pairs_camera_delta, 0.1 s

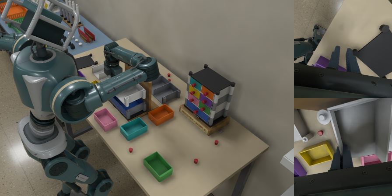R -173 -78 1546, -2 75 66, 59 54 -60, 2. L -517 -196 1765, -2 76 65, 52 -55 66, 16. Base. Camera 1088, 2 -75 -66

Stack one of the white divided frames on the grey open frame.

R: position x=+1 y=+4 z=+5 rotation rx=+0.0 ry=+0.7 rz=+0.0 grip=-2 | L: position x=+0 y=+0 z=+0 | base forward=+0 left=+0 turn_left=+0.0
